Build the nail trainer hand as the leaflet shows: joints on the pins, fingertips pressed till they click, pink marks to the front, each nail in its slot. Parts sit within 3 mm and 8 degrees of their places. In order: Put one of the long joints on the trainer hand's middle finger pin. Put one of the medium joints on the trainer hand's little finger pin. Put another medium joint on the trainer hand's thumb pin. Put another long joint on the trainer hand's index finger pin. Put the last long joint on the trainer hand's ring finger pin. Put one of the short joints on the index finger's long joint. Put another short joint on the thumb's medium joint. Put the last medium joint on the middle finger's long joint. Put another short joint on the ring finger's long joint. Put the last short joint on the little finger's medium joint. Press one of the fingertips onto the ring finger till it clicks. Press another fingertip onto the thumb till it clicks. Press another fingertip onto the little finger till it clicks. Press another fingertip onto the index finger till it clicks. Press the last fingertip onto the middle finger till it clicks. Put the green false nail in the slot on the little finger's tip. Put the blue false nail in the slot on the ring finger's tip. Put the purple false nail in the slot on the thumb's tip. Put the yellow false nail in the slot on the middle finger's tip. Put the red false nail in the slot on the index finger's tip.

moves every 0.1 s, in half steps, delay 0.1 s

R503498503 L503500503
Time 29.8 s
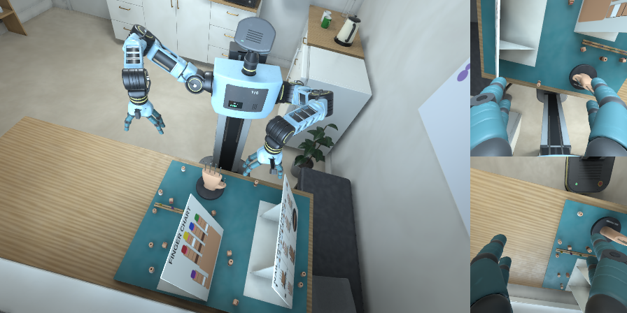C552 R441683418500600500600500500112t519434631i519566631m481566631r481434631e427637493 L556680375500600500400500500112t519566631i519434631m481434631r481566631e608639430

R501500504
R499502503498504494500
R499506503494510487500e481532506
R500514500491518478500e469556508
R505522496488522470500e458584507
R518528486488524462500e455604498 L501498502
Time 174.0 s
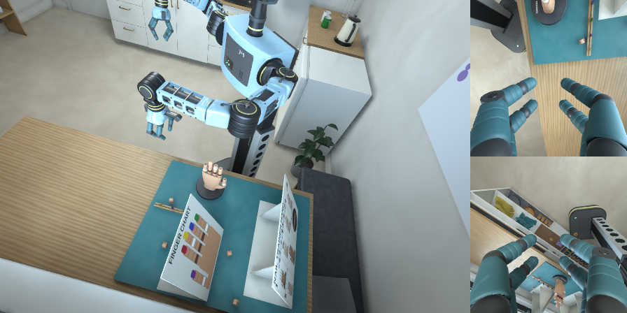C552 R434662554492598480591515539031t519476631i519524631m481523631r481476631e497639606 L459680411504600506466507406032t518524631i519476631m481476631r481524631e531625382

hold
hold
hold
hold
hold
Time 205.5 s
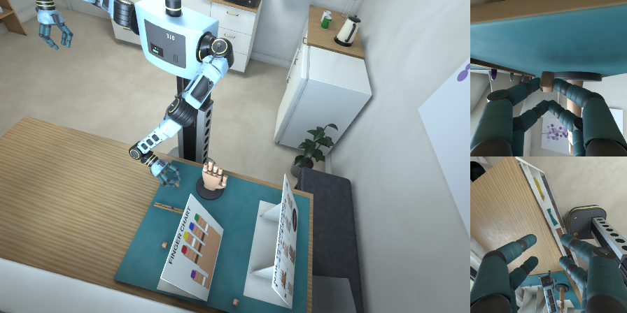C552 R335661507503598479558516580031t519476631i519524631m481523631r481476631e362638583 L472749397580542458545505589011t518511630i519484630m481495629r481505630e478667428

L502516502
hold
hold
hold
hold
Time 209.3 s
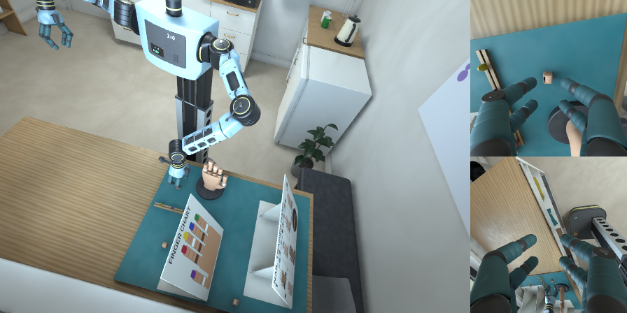C552 R336661507503598479558516580031t519476631i519524631m481523631r481476631e362638583 L475743395500600499538500592031t518524631i519476631m481476631r481524631e535643412

L510514496502502500500
L516528492
L518546490502504500500
L514554494
L508552498
L506542500
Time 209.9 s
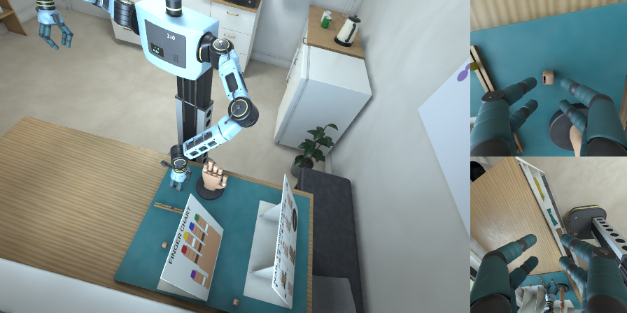C552 R336661507503598479558516580031t519476631i519524631m481523631r481476631e362638583 L477750394500600501540499592031t518524631i519476631m481476631r481524631e533646412

L502526502498500502500
hold
hold
hold
hold
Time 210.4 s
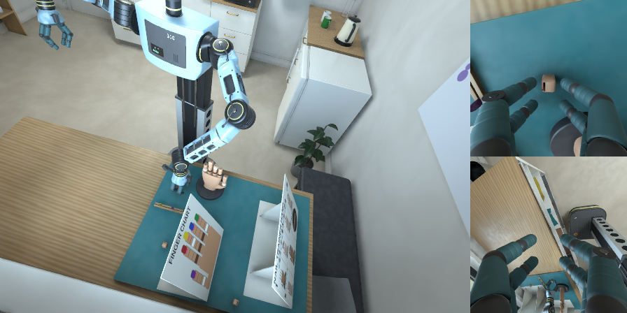C552 R335661507503598479558516580031t519476631i519524631m481523631r481476631e362638583 L478755394500600500540500592031t518524631i519476631m481476631r481524631e531649413

L504500500
hold
hold
L504498500
hold
hold
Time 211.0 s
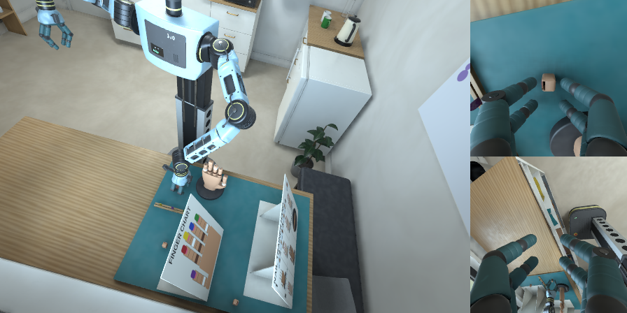C552 R336661507503598479558516580031t519476631i519524631m481523631r481476631e362638583 L478755393500600500540500592031t518524631i519476631m481476631r481524631e531649413

hold
Lt501494500i500506500m500505500r500495500
hold
Lt500494500i500506500r500495500
Lt500494500i500506500m500505500r500495500
Lt500494500i500506500m500505500r500495500
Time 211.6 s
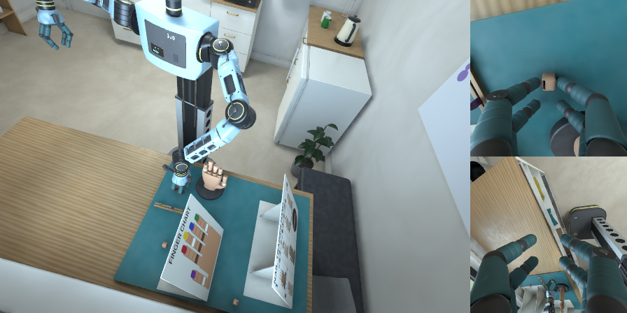C552 R335661507503598479558516580031t519476631i519524631m481523631r481476631e362638583 L478755393500600500540500592019t519517631i519482631m481481631r481519631e531649413

Lt500494500i500506500r500495500
Lt500500499i500501499m500505500r500495500
Lt500500499m500505500r500495500
Lr500495500
Lm500505500r500495500
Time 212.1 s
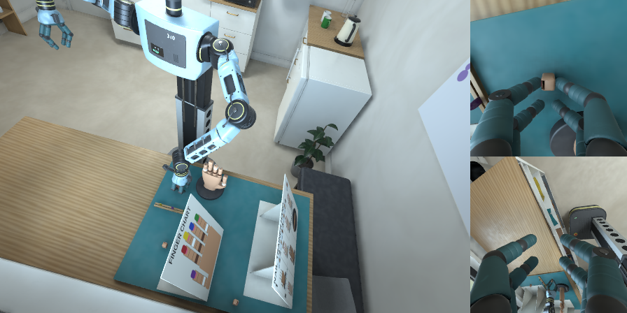C552 R336661507503598479558516580031t519476631i519524631m481523631r481476631e362638583 L478755393500600500540500592016t519516631i519483631m481487631r481512631e532649413

Lm500505500r500495500
Li500501500r500495500
Lm500505500r500496500
Lt500495498i500508497m500506497r500493497
Lt500484493i500525488m500522487r500478487
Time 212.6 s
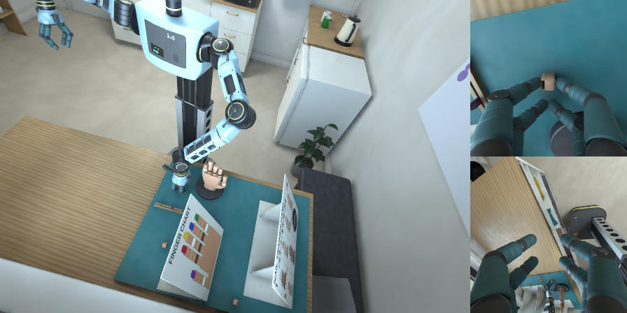C552 R336661507503598479558516580031t519476631i519524631m481523631r481476631e362638583 L478755393500600500540500592016t519515631i519483631m481492631r481506631e531649413

Lt500474486i500538476m500534474r500466473
L502496502t500472483i500540471m500537469r500463468
L502482502500490500500t500473484i500540472m500536470
L504464504500476500500t500474485r500464470
L504444508500452500500
L504430512500428502500
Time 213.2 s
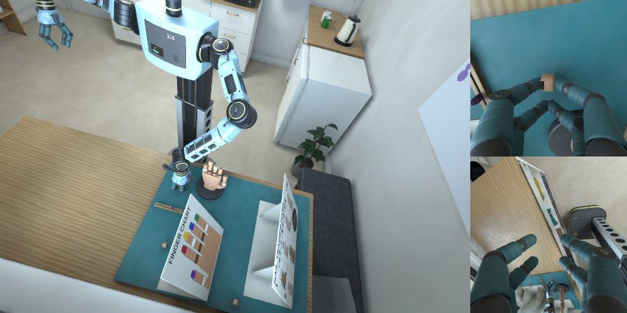C552 R335661507503598479558516580031t519476631i519524631m481523631r481476631e362638583 L478753393500600500535500594011t519512629i519485631m481495630r481504630e533647413

L504422516500410502500
L502420518500398502500
L500422518502394502500e536470512
L498422518502392502500e528472510
L496424516502392502500
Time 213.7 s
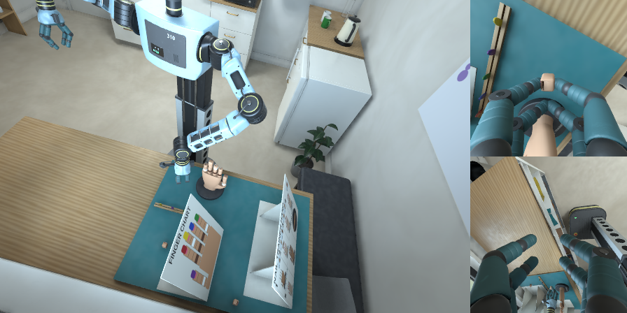C552 R336661507503598479558516580031t519476631i519524631m481523631r481476631e362638583 L479737396498600499473500596011t519512629i519485631m481495630r481504630e542641415

L496426516500392500500
L498428512500392500500
L500430510500392500500
L506434508502392500500
L514438508502392498500
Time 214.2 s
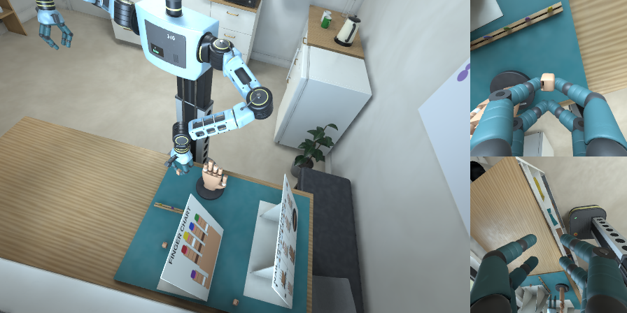C552 R336661507503598479558516580031t519476631i519524631m481523631r481476631e362638583 L478722399498600498413499549011t519512629i519485631m481495630r481504630e547637418

L524446508502392498500
L534454508502392498500
L544462510502392500500
L550468511502394500500
L556472509502394500500t500475486i500540471
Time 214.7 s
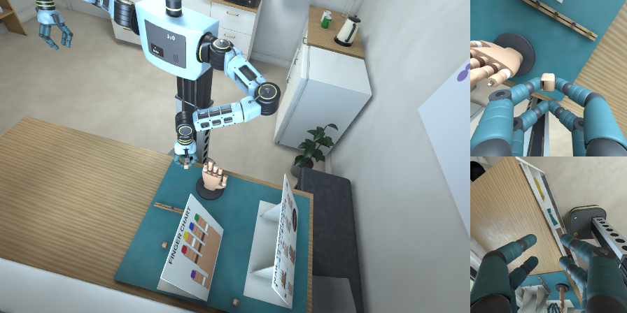C552 R335661507503598479558515580031t519476631i519524631m481523631r481476631e362638583 L483710400500600499404500472011t519512629i519485631m481495630r481504630e554635422

L560476511502396500500
L560480509502404500500
L556484509502418500500
L546490507502438500500
L534494506502456500500
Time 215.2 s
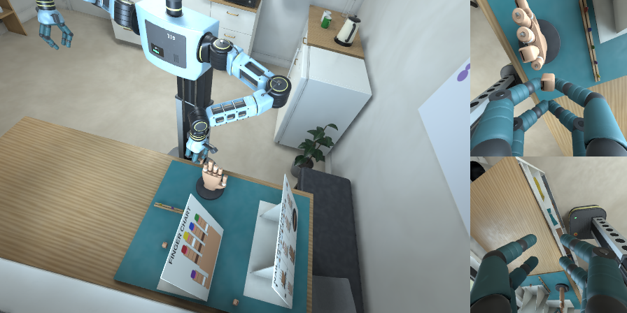C552 R336661507503598479558516580031t519476631i519524631m481523631r481476631e362638583 L495705402500600500447500415011t519512629i519485630m481495630r481504630e563633432

L520498504502474500500
hold
L504500502
hold
hold
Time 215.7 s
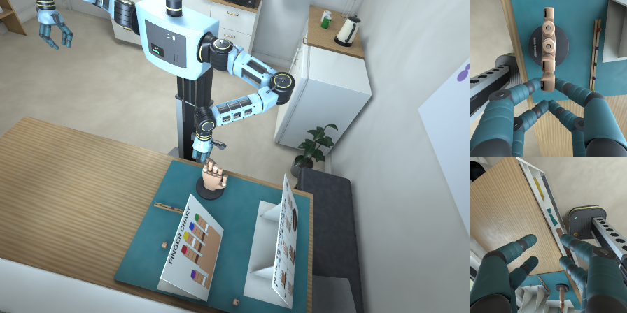C552 R336661507503598479558516580031t519476631i519524631m481523631r481476631e362638583 L499705403500600501466500406011t519512629i519485630m481495630r481504630e566632435

L500504502502502498500
L500508502506502496500
L500512500
L500516500504500496500
L500518500502500498500
L502516502
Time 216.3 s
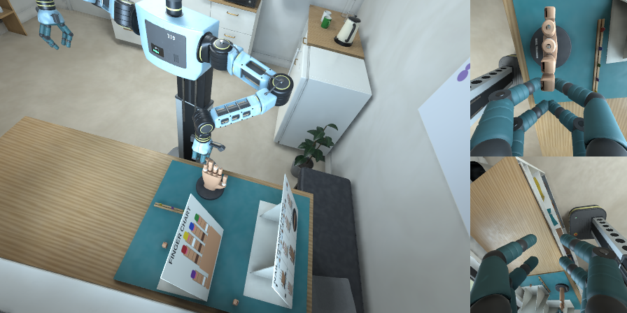C552 R336661507503598479558516580031t519476631i519524631m481523631r481476631e362638583 L499707403502600503465504406011t519512629i519485630m481495630r481504630e565632433

L502510502
Li500541470
hold
hold
L502508502500498500500
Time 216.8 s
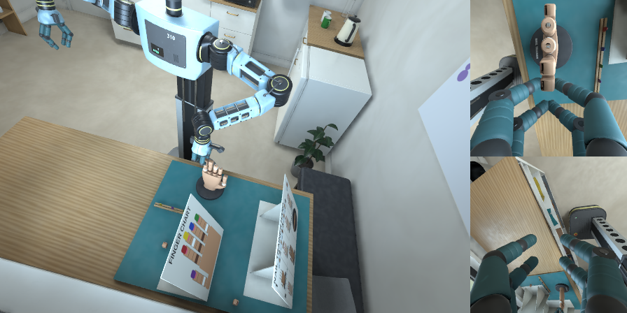C552 R335661507503598479558516580031t519476631i519524631m481523631r481476631e362638583 L499709403503600504465505406011t519512629i519485630m481495630r481504630e564633432

L502514502500498498500
L502518500
L502520500
L502522500
L504522502
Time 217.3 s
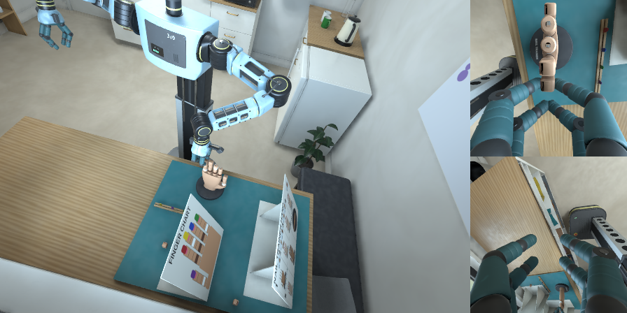C552 R335661507503598479558516580031t519476631i519524631m481523631r481476631e362638583 L499710403504600504466505406011t519512629i519485630m481495630r481504630e563633432

L504518500
hold
L504508502
L504504502t500474486i500540472
L504502500
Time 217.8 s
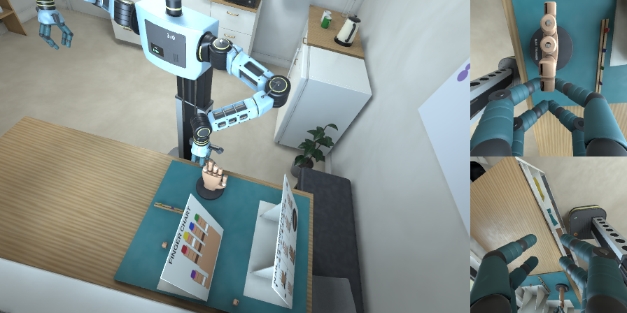C552 R335662507503598479558516580031t519476631i519524631m481523631r481476631e362638583 L499711403504600503466504406011t519512629i519485630m481495630r481504630e563634431

L504498500
hold
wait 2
Lt500486494i500523489m500521488r500479487
Lt501500500i500500499m500501500r500501500
Lt500502500i500498500m500498500r500502500
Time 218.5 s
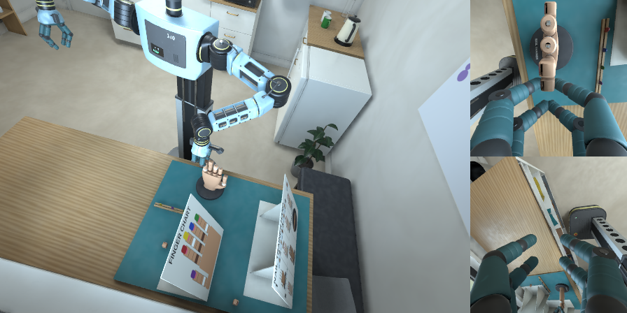C552 R335661507503598479558516580031t519476631i519524631m481523631r481476631e362638583 L499711403504600504466505406011t519513629i519485631m481495630r481504630e563634432

Lt500504500i500496500m500496500r500504500
Lt500511500i500491500m500485500r500515500
L502500502t500513501i500489500m500485501r500516501
Lt500507501i500494500m500487501
Lt500501501i500499500
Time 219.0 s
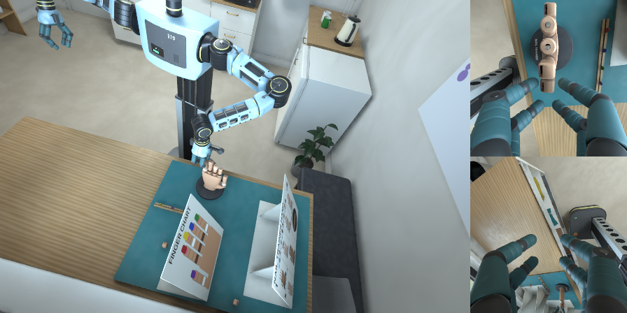C552 R336661507503598479558516580031t519476631i519524631m481523631r481476631e362638583 L499711403503600504466505406030t519523630i519477631m481484631r481516631e563634432

L500488502i500502500m500496500
L500468502r500502500
L494436502500502500500
L484404504498506500500
L464386504496510502500e492480488
